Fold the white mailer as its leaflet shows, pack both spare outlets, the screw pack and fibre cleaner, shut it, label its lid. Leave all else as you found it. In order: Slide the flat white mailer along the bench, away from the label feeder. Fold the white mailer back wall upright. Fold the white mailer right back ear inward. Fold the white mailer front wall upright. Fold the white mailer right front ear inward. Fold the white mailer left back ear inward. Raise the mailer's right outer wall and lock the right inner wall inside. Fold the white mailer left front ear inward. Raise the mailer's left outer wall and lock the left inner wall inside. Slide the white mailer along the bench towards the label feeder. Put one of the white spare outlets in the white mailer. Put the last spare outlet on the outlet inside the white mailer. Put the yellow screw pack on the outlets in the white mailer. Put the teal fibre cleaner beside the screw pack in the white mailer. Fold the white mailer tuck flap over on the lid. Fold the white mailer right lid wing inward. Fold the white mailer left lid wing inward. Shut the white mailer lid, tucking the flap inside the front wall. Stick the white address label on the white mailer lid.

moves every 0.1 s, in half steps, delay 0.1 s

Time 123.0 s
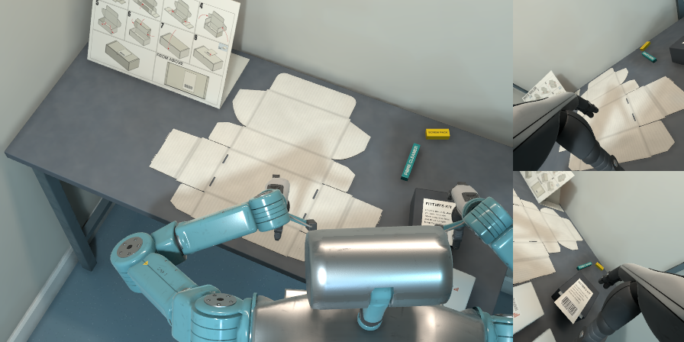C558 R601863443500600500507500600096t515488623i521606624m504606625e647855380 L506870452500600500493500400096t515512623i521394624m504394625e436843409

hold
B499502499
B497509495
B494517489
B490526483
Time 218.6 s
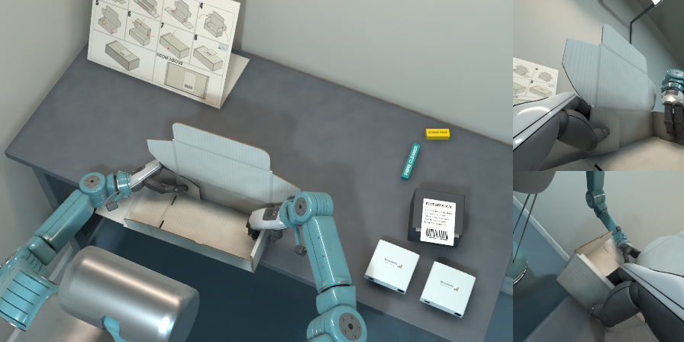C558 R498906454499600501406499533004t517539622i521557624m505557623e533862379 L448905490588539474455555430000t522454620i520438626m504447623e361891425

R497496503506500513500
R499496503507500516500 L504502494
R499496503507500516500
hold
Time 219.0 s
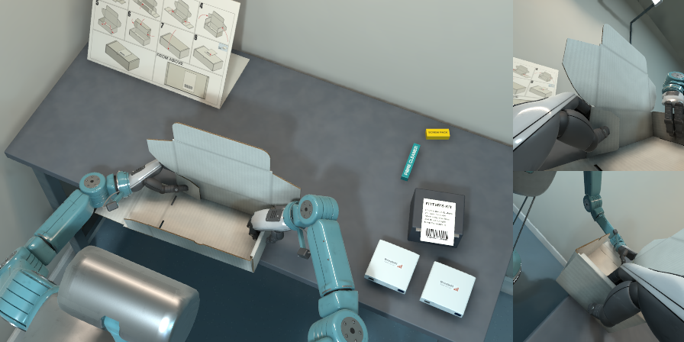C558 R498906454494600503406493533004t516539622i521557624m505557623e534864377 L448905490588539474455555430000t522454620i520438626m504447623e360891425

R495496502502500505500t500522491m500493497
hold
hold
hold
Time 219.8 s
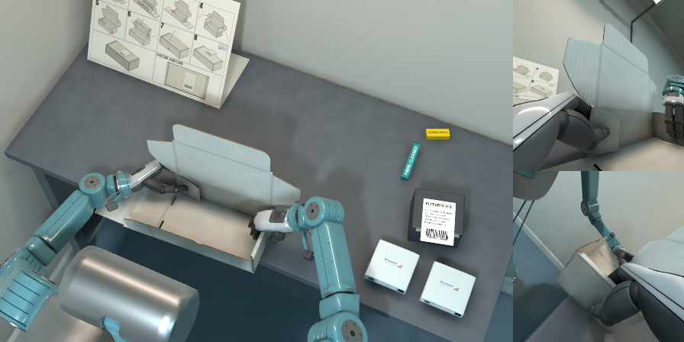C558 R498907454487599504406487533004t516539623i521558624m505558624e534865377 L448905489588539475455555429000t522454620i520438626m504447623e360891425

R495504502495500502500 L505504498469490503500
R495506502 L505504498467488504500
R495506502 L505504498467488504500
R495506502499500503500t499521491 L505504498469488503500
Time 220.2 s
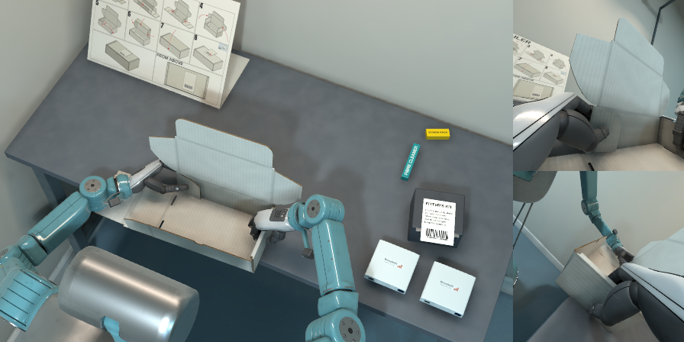C558 R498907454486599501407487533003t516539623i520558624m504558623e533864378 L448905490590536474462535415000t521454620i520438626m504444623e355888425

L504504498480492500500
Lm501507497
hold
L504504498498502501500
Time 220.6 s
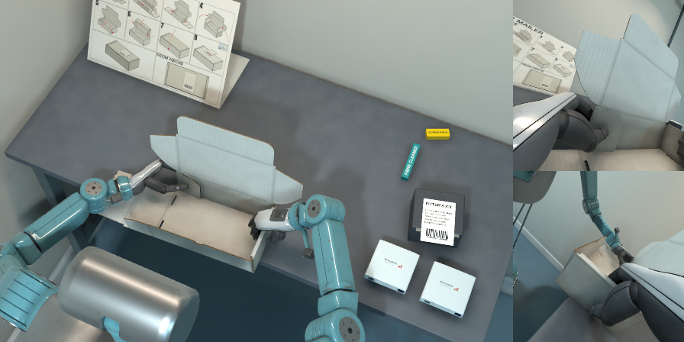C558 R498907454486599501407486534003t516539622i520558624m504558623e532864378 L449905490591533475466525409000t520454620i521438626m505443624e352885426

hold
hold
L505504496506500499500
L504504494514502496500
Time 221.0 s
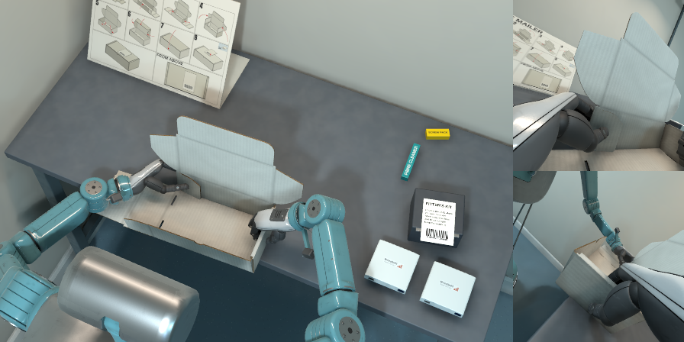C558 R498907454486599501407486534003t516539622i520558624m504558623e532864378 L449905490591534475465525410000t520454621i521438626m505443624e351885426

L503504492516502497500
L503504492518502496500
L503504492518502496500t494481490
L503504492517502494500
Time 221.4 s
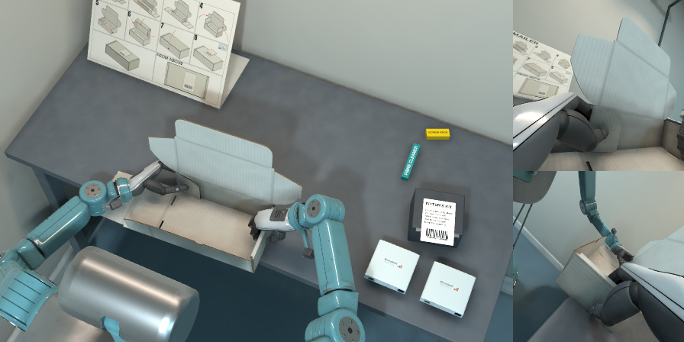C558 R498907454486599501407486534003t516539622i520558624m504558623e532864378 L448905489591535479466537414000t520454620i521438626m505443624e353889423

L503504492518502496500
Rt499520491i500487494m500491495 L503504492516502497500
L504504494510502498500
hold
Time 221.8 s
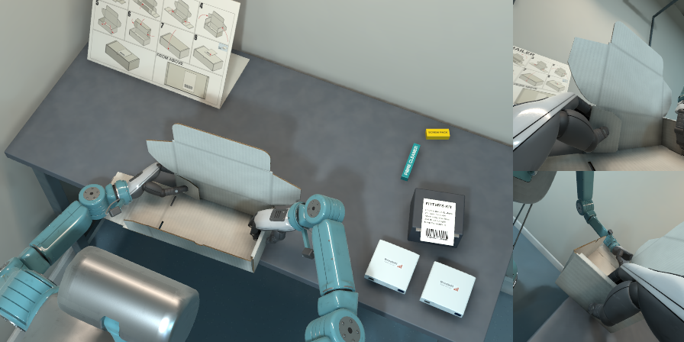C558 R498907454486599501407486534003t516539622i521558624m504558623e532864378 L448905489592535483467547418000t521454620i520438626m505444623e356892420

L505502496502502499500
hold
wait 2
L504502494t497486493i500517494m500504498
Lt498495498i500506498m500502499
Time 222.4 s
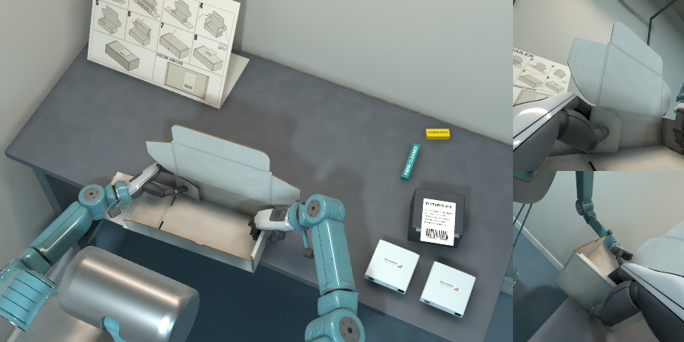C558 R498907454486599501407486534003t516539622i521557624m503557623e532864378 L448905488592535483467548419000t521454620i520438626m505444623e357893419

L506502493t500501500i500499500m500499500
Lt499502500i500499500m500499500
L506502495t499503500i500499500m500498500
Rt498520492i499488495m501490494 Lt499503501i500499500m500498500
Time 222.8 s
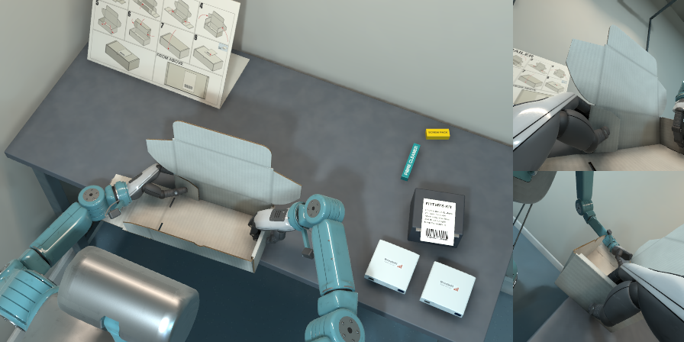C558 R498907454486599501407486534003t515539622i521557624m503558623e532864378 L448905488592535483466548419001t522455620i520435626m505443624e357893419

L504500498498500501500t499503500i500499499m500497500
L504498500486504502500t496511502i500497499m500494501e483480521
L505496502472508506500t494516503i501497499m499494501
L504496505465510509500t493517503m499495501
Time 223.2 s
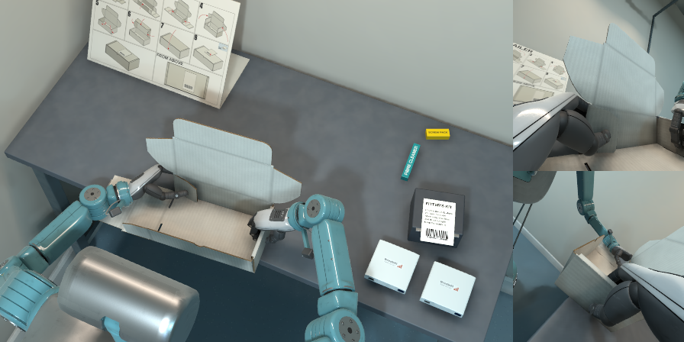C558 R498907454486599501407486534004t515539622i521558624m503558623e532864378 L449905487591535478464542417013t520463622i520432626m505438624e356892420

L504496505463510510500t493514503
L504496505463510510500t495510502i500501500
L503496503464512508500t499501500
L503496503464512508500t502492499i500502500
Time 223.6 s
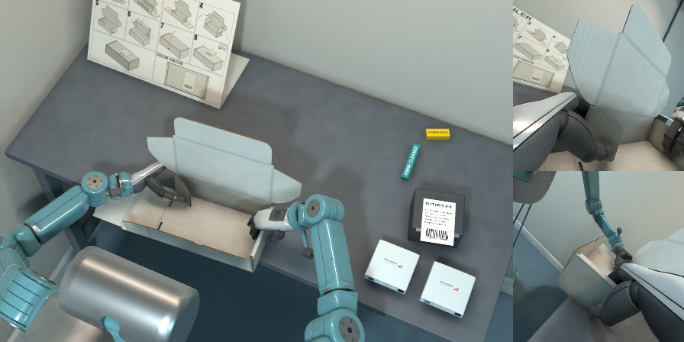C558 R498907454486599501407486534003t515540622i521558624m503558623e532864378 L449904487586533462455516412032t512480625i521431625m504434625e352882430

L503496503467510509500t503488498i500503499m500501500
L499498503479506507500t502493499i500502499m500499500
L492500502t501501500i500499500m500497500
L488500499t501506501i500497501m500495501
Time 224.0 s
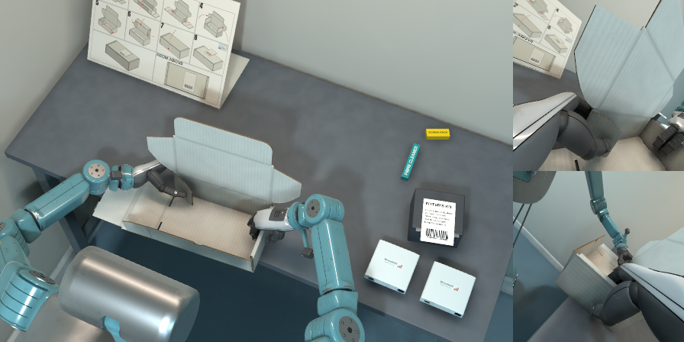C558 R498907454486599501407486534003t515540622i521558624m503558623e532864378 L450903487582529451450497414023t515471624i521433625m504434625e352877436

Rt499518492i499487494m501488493 L487500500t500506501i500497501
L479502503t500507500i500495500m500495500
L471502509t500502500i500497500m500498500
L464502518499500498500t500506500i500493500m500494500
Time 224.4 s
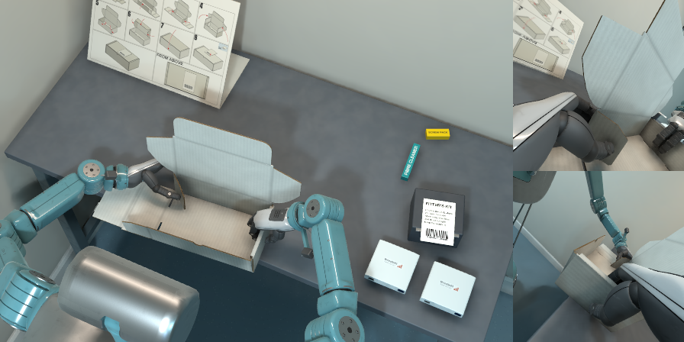C558 R497907454486599501407486533003t515540622i521558624m503558622e532864378 L445903487582529451450497414036t515479624i521428625m504428625e351876435

L460502529t500507500i500494500m500493500
L454500530t500506500
L449494523
L444488508e472478497
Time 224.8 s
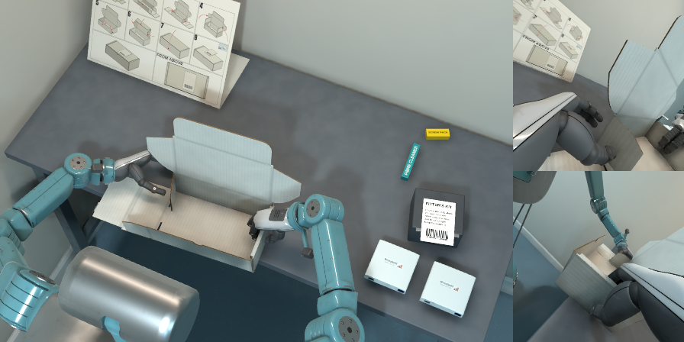C558 R497907454486599501407486533003t515540622i521558624m503558622e532864378 L438903492583528451450497414048t515484624i521422626m504422625e350876435

L446484496
L466490493
L488498497
L500500500
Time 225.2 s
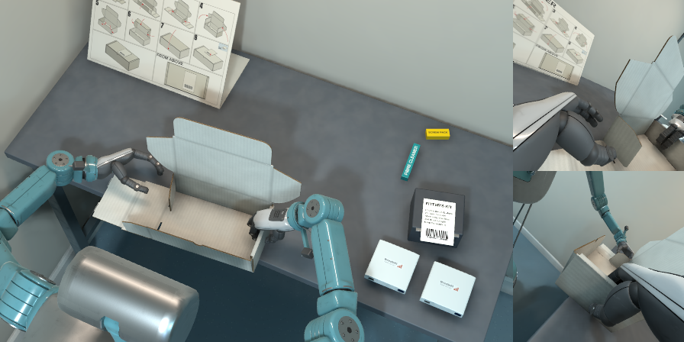C558 R497907454486599501407486533003t515539622i521558624m503558622e532864378 L427901492583528451450497414049t515485624i521421625m504421625e344872433

hold
Rt498517493i500487495 L507502501
L534510507495500502500
L559516508489498505500t500495500i500503500m500503500
L562510491492498506500i500505500m500505500
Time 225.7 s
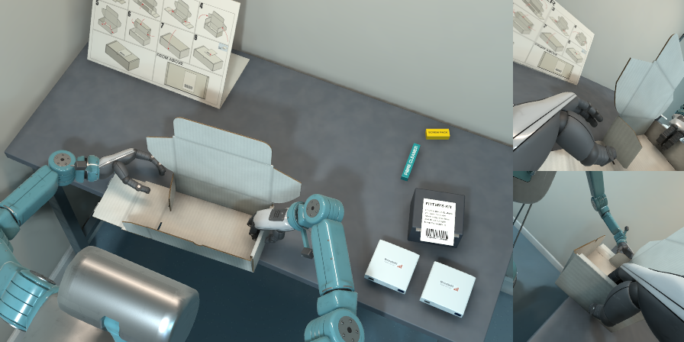C558 R497907454486599501407486533003t515539622i522558624m503558622e532864378 L430901493582528451450495414049t515485624i521421625m504421625e346872434

L547502474t500495500i500505500m500505500
L534498473t500496500i500502500m500501500
L528500485t501490498i500506499m500502499
L528500494t500497500i500504500m500504500
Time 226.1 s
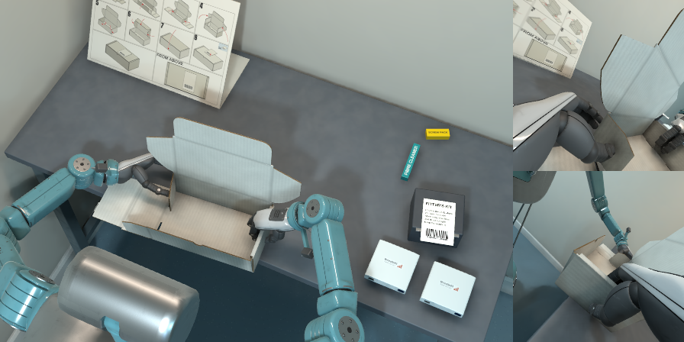C558 R497907454486599501407486534004t515539622i522558624m503558622e532864378 L441902489582528450451491413039t515480625i521426625m504426625e348874435

Rm502487492 L527500496t500496499i500504499m500503499
L522500499m500501500
L513502500500498500500t501496500i500503500m500502500
L512502501t500497500
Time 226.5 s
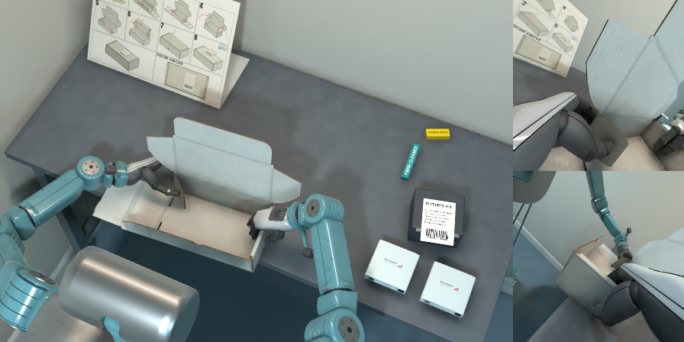C558 R497907454486599501407486534003t515539622i522558624m505558622e532864378 L446902488582528450451491414030t515474624i521431625m504429624e350875436

L512502501i500502500
L511500504t500497500i500503500m500502500
L508500503t500496500m500503500
L506500504t501495499i500503500
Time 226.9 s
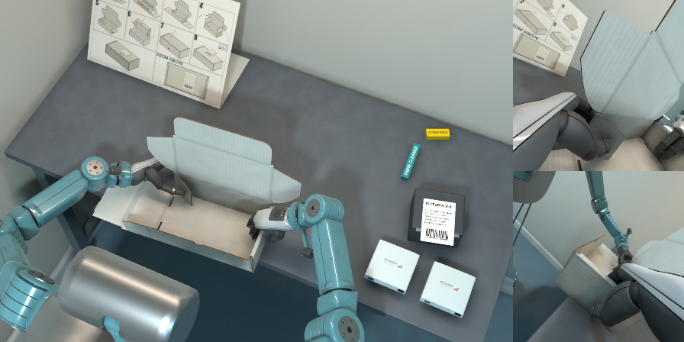C558 R497907454486599501407486534003t515539622i522558624m505558622e532864378 L448903489582528451451491413025t515472624i521433625m504431625e352875437

L506502504498500501500t501494499i500504499m500504500
L508502503t501493499i500505499
L505500502502498499500t501493498i500505499m500503499
L498498501514494496500t500493498i500505499m500503499
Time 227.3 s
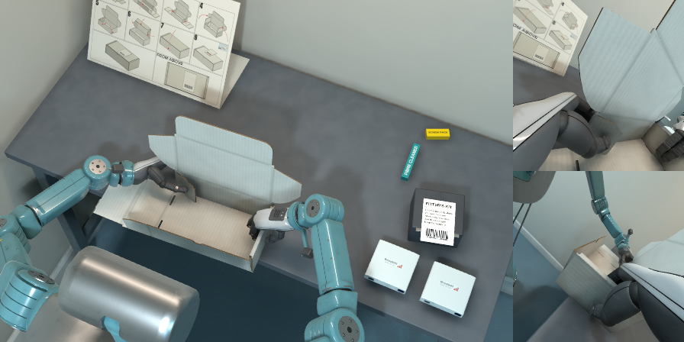C558 R497907454486599501407486534003t515539622i522558624m505558622e532864378 L450903489582528451451490413015t516466623i521438624m504435625e353875438

L492496497525488493500t500494498i500505499m500504499
L489496494532486492500t500494498i500506498e476518467
L488496497533484491500t500494498i499506498m500503499e481524463
Rt499517494 L486498498533484491500t500492498i499507498m500503500e489532457
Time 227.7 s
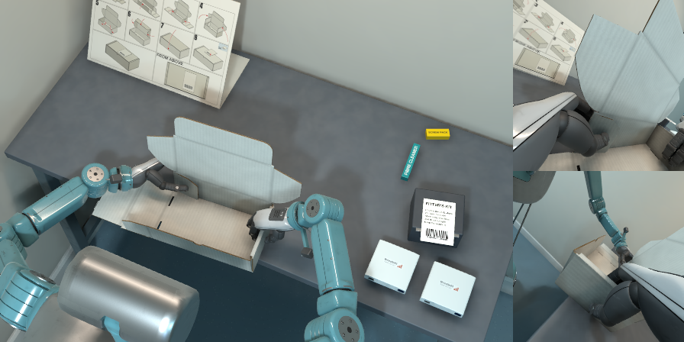C558 R497907454485599501407486534003t515539622i522558624m505558622e532864378 L449902489587531461457506410007t516462622i521441624m504439624e350878433

L487498500531484490500t500491497
L489498501520490495500t500489497i500508498m500503500
L493500503t500487496i500510497m500503499
Lt500486495i500512496m500503499
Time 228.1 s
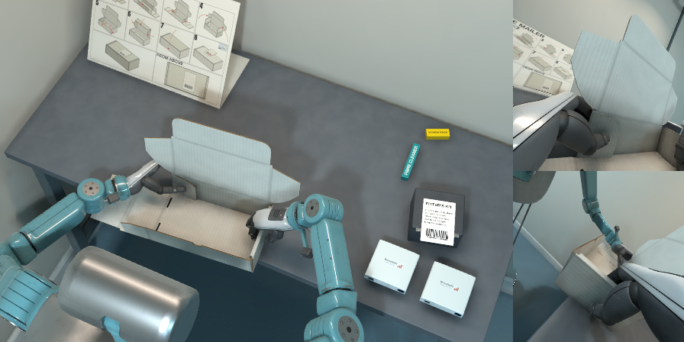C558 R497907454485599501407486533004t515540623i522558624m505558622e532864379 L447902489591533476467525409006t517462622i520441624m504442624e349884425

Lt499485494i500513495m500503499
Lt499484494i499514495
Lt499483493i499515494m500503499
Lt499481492i499516494
Lt499480491i500517493m500503499
Lt499479491i499518493m500503499
hold
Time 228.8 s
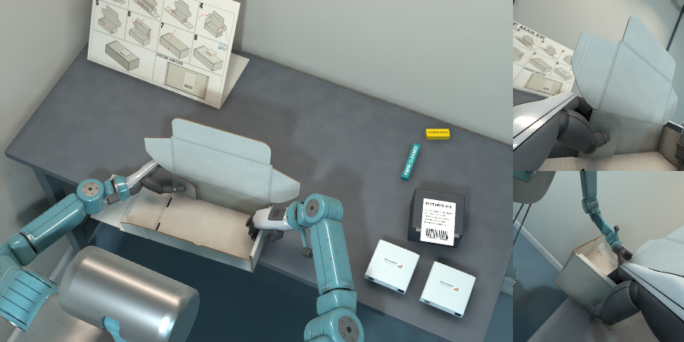C558 R497907454485599501407486533004t515540623i522558624m505558622e532864379 L447902489591533477467526409002t517461623i522442625m504446623e349885425

L497498503502500499500t499477490i498519492m500504499
L497498503505500498500t499475489i499520491m501505498
L496500502511500495500
L496500502513500494500t500474488i501522491m501506498
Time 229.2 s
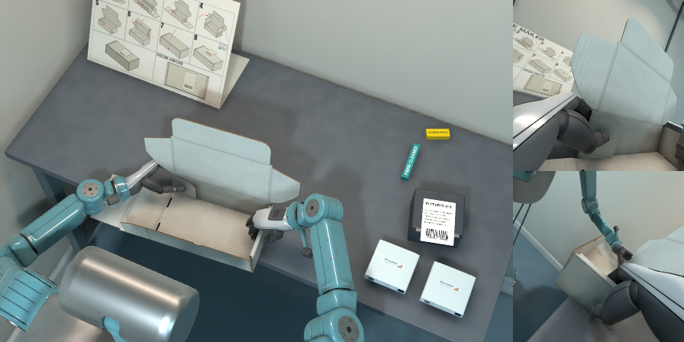C558 R497907454485599501407486533004t515540623i522558624m505558622e532864379 L447902489592533478468529410001t516460623i517442625m504446623e349885424

L496502502514500496500
L496500502514500496500
L498500501513500494500
Rt500516493 L500502500509500496500t494474487m500503498
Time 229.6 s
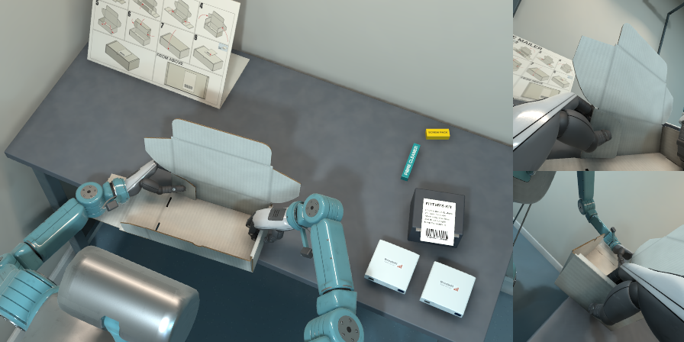C558 R497907454485599501407486533004t515540623i522558624m505558622e532864379 L447902489593532481469539413000t521461623i524442626m505449623e352890421

hold
L500500500
hold
Lt492474488
R503506497500502500500 L504500505502504499500
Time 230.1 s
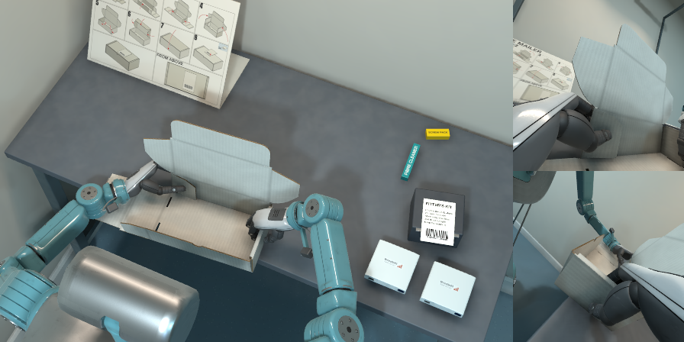C558 R497907454485599501407486533004t516540622i522558624m506558622e532864379 L447902489593531482470541414000t521460623i524441626m505449623e354891420

R505506496500506500500 L509500511502508499500
R504508494500512500500 L516498517502512499500
R503508492498516501500 L520498520500514500500
R502508490498514501500 L518500516500512500500t491474487i496522489m500502499
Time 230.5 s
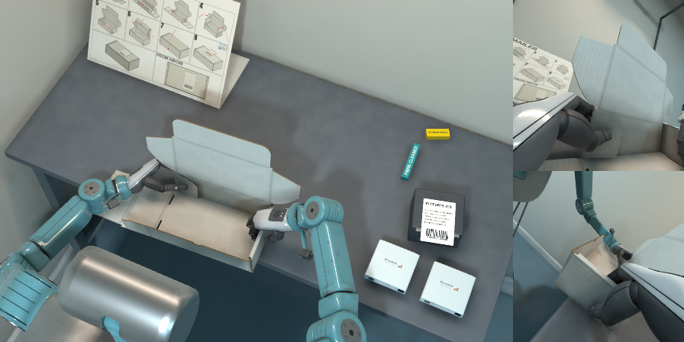C558 R497907454486599502408486537004t516540622i522558624m506558622e534866377 L448902491592531477465541416001t521461624i524442626m505448623e357891423

R501508493500510500500t500512496i499490496m499490495 L512500512502510499500
Rt500504499i499497499m500496499 L506498508
Rt500499500i500501500m501500500 Lt494475488i502523489m500504498
Rt500499500i500501500m501501500
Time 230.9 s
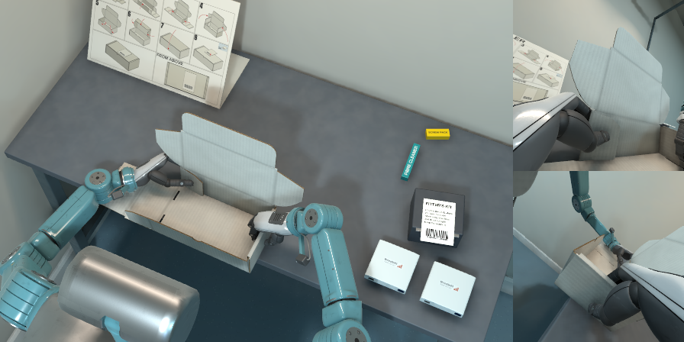C558 R497907453486599503411486544004t516539622i522558624m505559622e536867374 L452902493590531471459541418000t517460623i516442625m505447623e362890428

Rt500498500i501501500m500501499 L496500502
R501504497t500498500i500502500m500502500 Lt492475487i498522490
hold
Rm500501500
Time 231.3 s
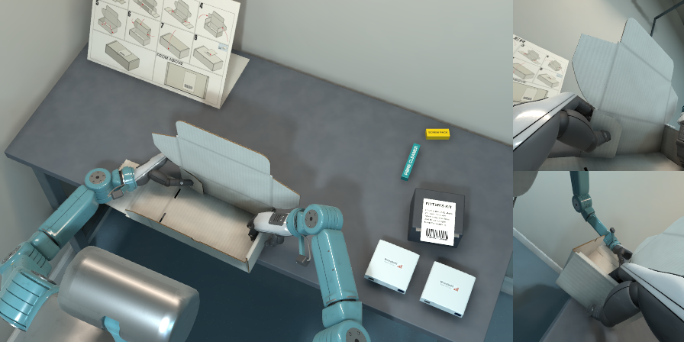C558 R497908453486599503411486544009t516537623i522561625m506561623e536868373 L452902493590531471459541418001t519460624i522442626m505447623e362890428

R500500500499500498500m500500499 Lt493476488i500523489
R496498502494500487500i500499499
R493496503490498478500m500499499e496470524
R491494504489498472500 L498502501504500500500
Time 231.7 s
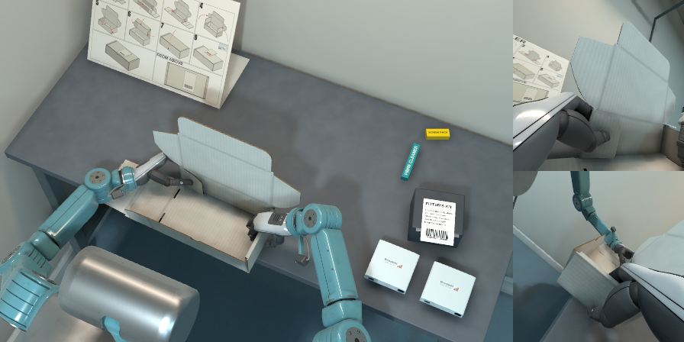C558 R498908452487599502411487544012t516536623i522563625m506563623e536867374 L451902493591531471460541418001t518460623i521441626m505447623e362890428

R491494504489498472500m500499500 L497504499508500498500t491475488i497522490
R488492503488498473500i500498500 L498504496509500496500
R488494503488498473500 L498504496509502496500
R488494503489498472500i500499500m500499500 L499502498508502498500t493476488i502524489m500506497
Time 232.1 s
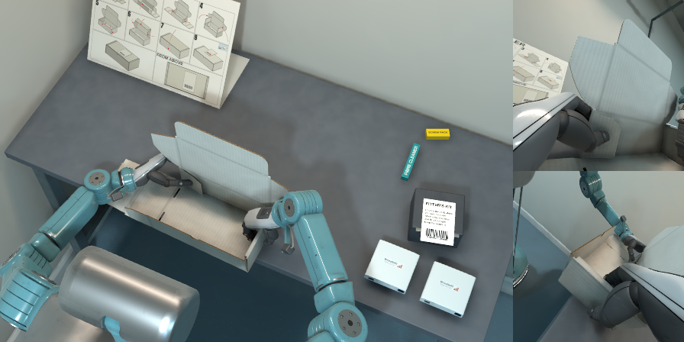C558 R496906453509599493410512543011t516536623i522562624m506562622e533860381 L451903493591531472460545420001t516460623i517442625m505446624e363891427

R490494502490498474500t500499500i500501500m500498500 L499502498508500498500
R495496502493498484500m500498500
L501502497i499522490
hold
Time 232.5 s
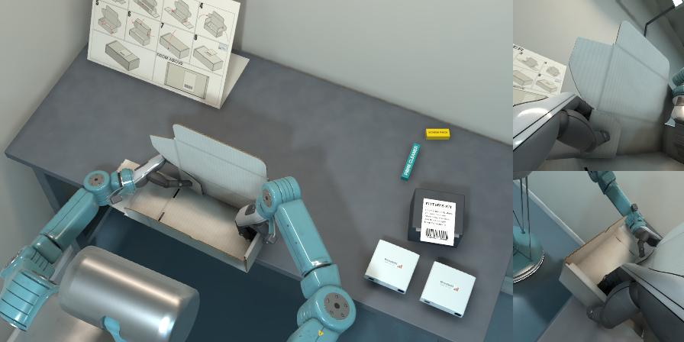C558 R495905453527595486413530540012t516534623i522562624m506560622e527855386 L451903493591531473461549422001t518460623i522441626m504447623e364892426

Lt491476488i499524489
R497498499t500498500i500503501m500502501 Li502525488
R498496496t499490501i500508501m499509502
R498494492t499487501m499510502
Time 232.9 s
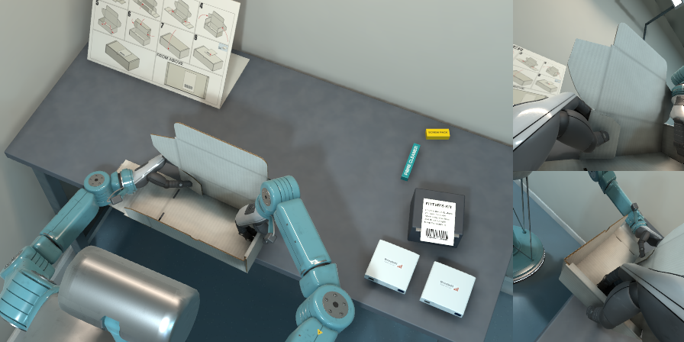C558 R495905453527595486413530540013t516534623i522563625m506560622e527855386 L451903493591531473461549422001t516460623i518441626m504447624e364892426

Rt500490501i499505500m499508502 Lt491477488
R500494496t500497500i499501500m499503501
R496476491504508505500t500496500i499504500m499505501
R490456483507514510500i500504500
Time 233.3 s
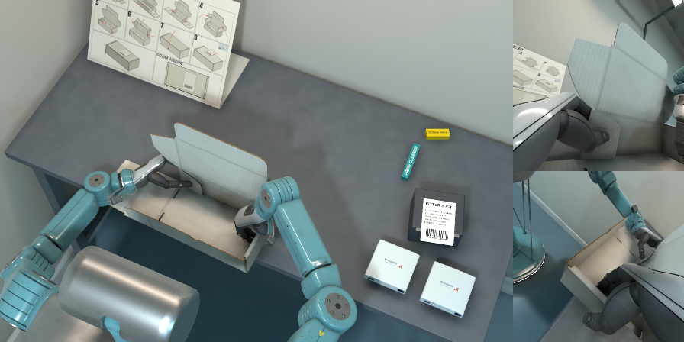C558 R495904452527595486413530540033t515522624i522570625m505570625e528855386 L451903493591531473461549422001t516460623i519441626m504447624e364892426

R487446477508518514500
R486446480508520514500i500502500m500502500
R491460484512524512500t500493500i500507500m500507500
R495476489515528509500i500507500
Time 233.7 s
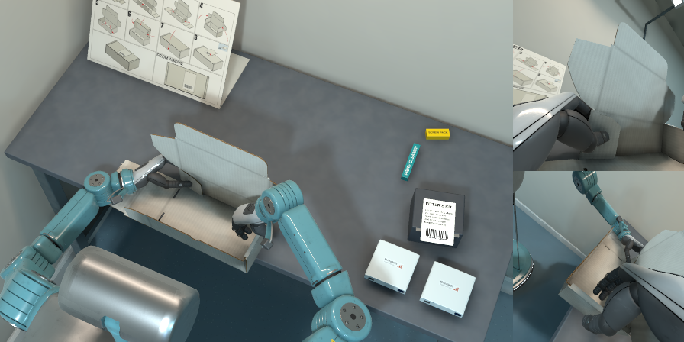C558 R492894448517598490417520552040t515519624i521574625m504574625e536855380 L451903493591531473461549422001t516460623i519441626m504447624e364892426

R498486490517530508500e533510465
R496486491517530508500
R495486489519530507500
R494488487519530509500
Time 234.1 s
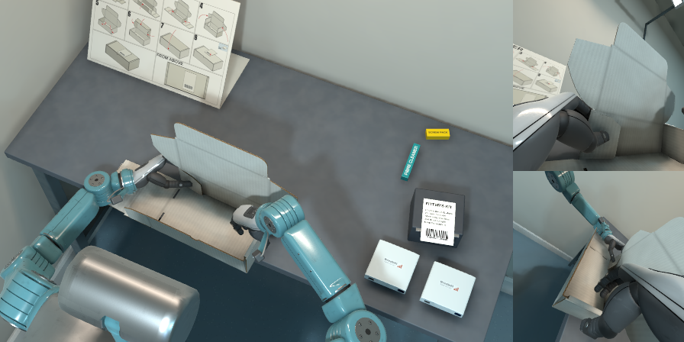C558 R491889446510600499429508570053t515513624i521581625m504581625e542857374 L451903493591531473461549422001t516460623i519441626m504447624e364892426

R494488487519530509500
R492490488517532508500
R491490489517532508500
R490492487519530507500
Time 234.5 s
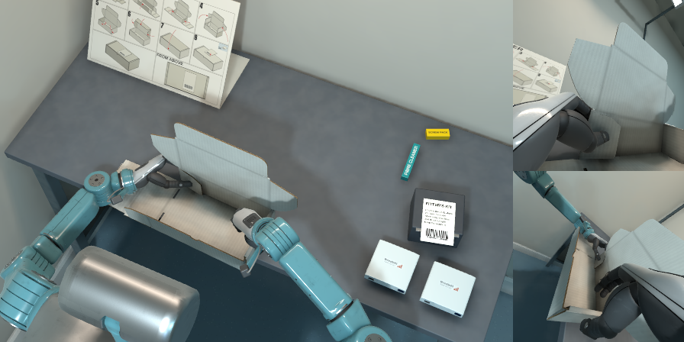C558 R489887444505599511447493585053t515513624i521581625m504581625e546861367 L451903493591531473461549422001t516460623i519441626m504447624e364892426

R489494485519530507500
R489498485519530507500
R489500485519530509500
R489502485517530508500
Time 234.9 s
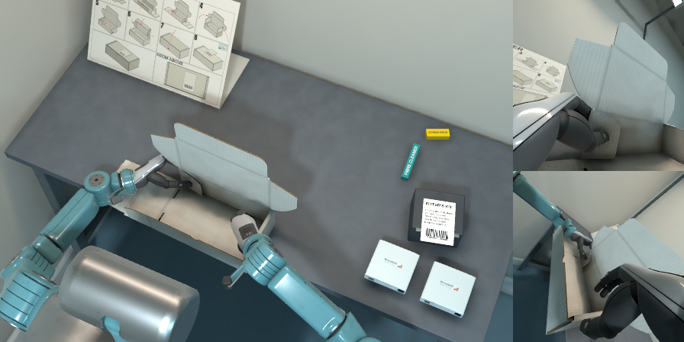C558 R487885442504597524468479592053t515513624i521581625m504581625e546867363 L451903493591531473461549422001t516460623i519441626m504447624e364892426

R489506485517530508500
R488510488519530507500
R491514489519530507500
R492514493519532507500e471540489
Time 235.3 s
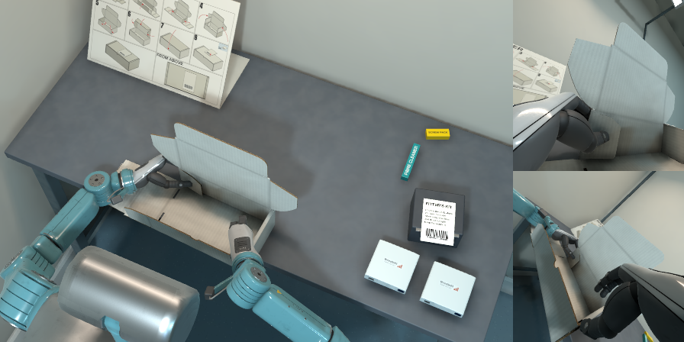C558 R484886439505593535491465593053t515513624i521581625m504581625e541876360 L451903493591531473461549422001t516460623i519441626m504447624e364892426

R496518495519532507500e469538490
R497518497519530507500
R499520498519530507500
R498520501519530507500
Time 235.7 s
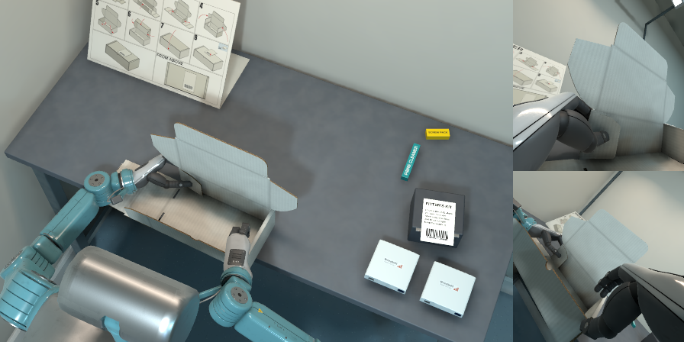C558 R483890438509588546514453587053t515513624i521581625m504581625e535884357 L451903493591531473461549422001t516460623i519441626m504447624e364892426

R498520501519532507500
R500516500519530507500
R500510500512518503500
R500504500
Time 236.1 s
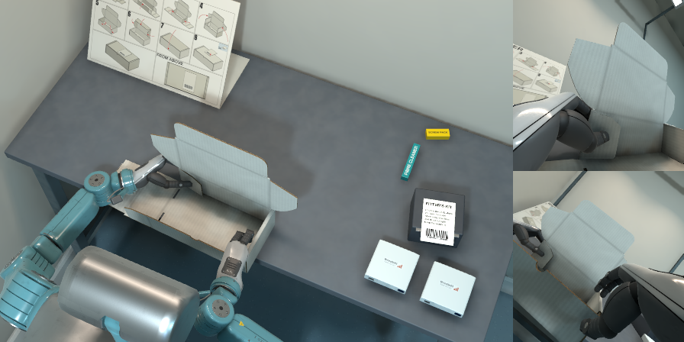C558 R483893438515582555535443574053t515513624i521581625m504581625e526892355 L451903493591531473461549422001t516460623i519441626m504447624e364892426

hold
hold
R501500502498500501500t500501500i500499500
R503500501496502502500t501508500i500495500m500497500
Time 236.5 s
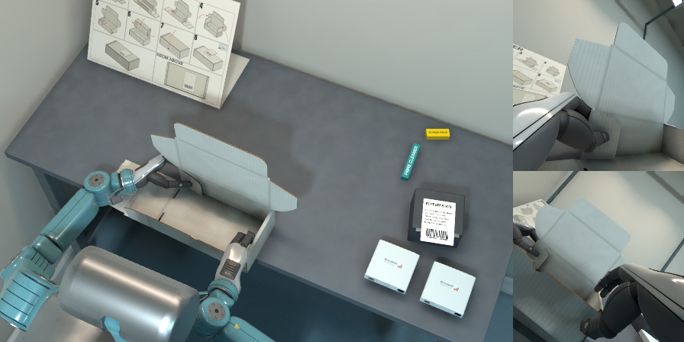C558 R483894438517581556537442572053t515513624i521581625m504581625e525893355 L451903493591531473461549422001t516460623i519441626m504447624e364892426

R504500500t500503500i500498500
R504500500496502502500t500504500i500497500
R503500503495502502500t501512498i500492499m500495499
R502500504495502502500t501518497i499488498m500494498
